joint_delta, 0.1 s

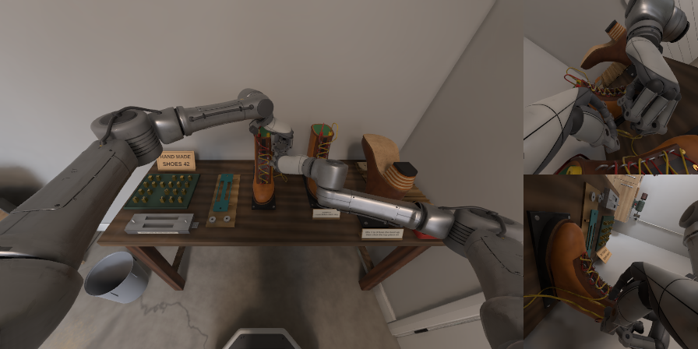R joints 46 52 -63 113 0 -25 -11, 699 -81 189, 95 9 -31, -9 100 1, 5, tips 17 35 122, 19 66 124, 7 47 80, -11 44 72. L joints 86 29 -71 77 99 -53 -30, 733 -77 203, 17 0 -99, -4 100 -1, 0, tips 18 -43 126, 22 -53 124, 7 -49 67, -12 -47 60. Torso joints 665. Base. Head 0 42. Camera 140 -1 610, 74 0 -67, 0 -100 0

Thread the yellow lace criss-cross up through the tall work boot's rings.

R500500500500500500500501t500500500i500499500m500500499r500500499 Lt502487494i500507496m500501500r500500500 B500500500
